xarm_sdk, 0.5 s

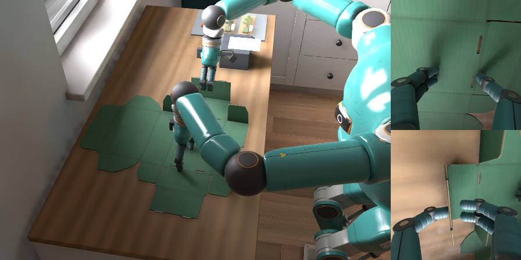R 551 -180 63, 2 22 -97, 6 97 22, 16, tips 0 -19 127, 12 15 129, -12 15 129. L 585 86 19, 5 -1 -100, 6 100 -1, 71, tips 0 48 145, 12 -39 145, -12 -43 146. Base. Camera 403 896 951, 13 -70 -71, -99 -17 -1
right.set_servo_cartesian([551.2, -179.8, 62.7, 167.0, 0.1, 176.2])
right.set_gripper_position(109)
right.move_thumb(0.0, -18.6, 127.1)
right.move_index(11.5, 14.6, 128.8)
right.move_middle(-11.5, 14.6, 128.8)
left.set_servo_cartesian([585.4, 85.9, 18.6, -179.5, 2.7, 176.3])
left.set_gripper_position(480)
left.move_thumb(0.0, 47.5, 145.0)
left.move_index(11.5, -38.7, 145.2)
left.move_middle(-11.5, -42.8, 146.2)
base.move(0.0, 0.0, 0.0)

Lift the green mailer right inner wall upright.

right.set_servo_cartesian([552.4, -173.8, 51.4, 170.6, 0.1, 176.2])
right.set_gripper_position(113)
right.move_thumb(0.0, -17.6, 129.7)
right.move_index(11.5, 16.7, 130.2)
right.move_middle(-11.5, 16.7, 130.2)
left.set_servo_cartesian([584.8, 86.2, 8.6, -180.3, 2.6, 176.3])
left.set_gripper_position(496)
left.move_thumb(0.0, 45.5, 145.2)
left.move_index(11.5, -44.7, 146.8)
left.move_middle(-11.5, -44.3, 146.6)
base.move(-0.1, -0.1, 0.0)
